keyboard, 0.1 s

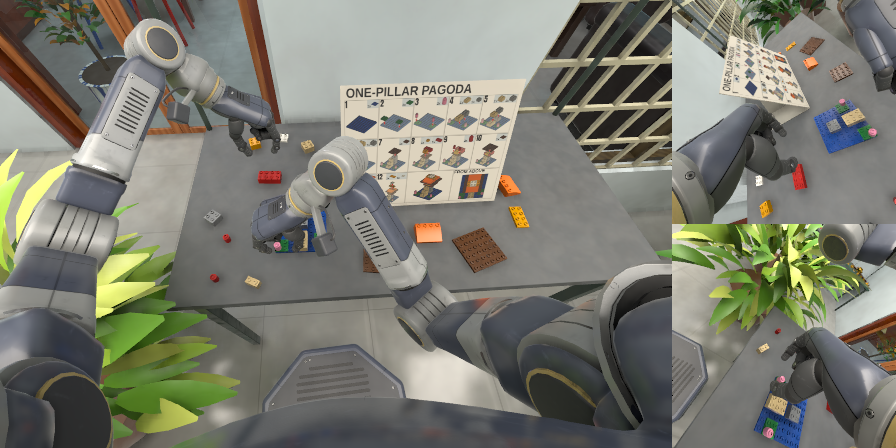R -106 501 244, 1 100 0, -100 1 -9, 23, tips 15 20 124, 15 73 125, 6 43 74, -10 40 66, -22 39 59. L -160 442 449, 0 100 0, -99 0 -16, 23, tips 15 -20 124, 15 -73 126, 6 -43 74, -10 -40 66, -22 -39 59. Base. Camera 644, 0 86 51, 100 0 0

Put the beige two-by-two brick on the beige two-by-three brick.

B 23 -11 1.3
